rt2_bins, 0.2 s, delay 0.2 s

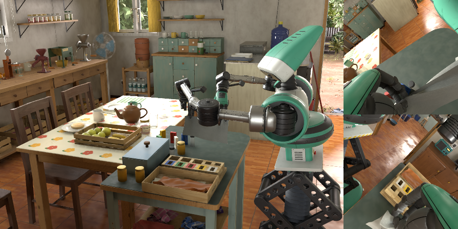R 371 -156 1022, 0 0 -100, -19 98 0, 0, tips 17 43 122, 25 53 126, 3 46 123, -10 43 56, -22 42 51. L 548 -134 1022, -1 0 -100, -17 99 0, 0, tips 18 -47 121, 24 -62 125, 6 -61 125, -10 -43 56, -22 -42 51. Base. Camera -70 1591 1594, 37 -88 -29, -92 -38 -2

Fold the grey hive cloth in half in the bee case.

0 123 141 124 128 128 119 255 128 128 128 128 128 128 128 128 128 128 128 128 128 128 128 125 137 124 128 128 119 255 128 128 128 128 128 128 128 128 128 128 128 128 128 128 128 128 128 128
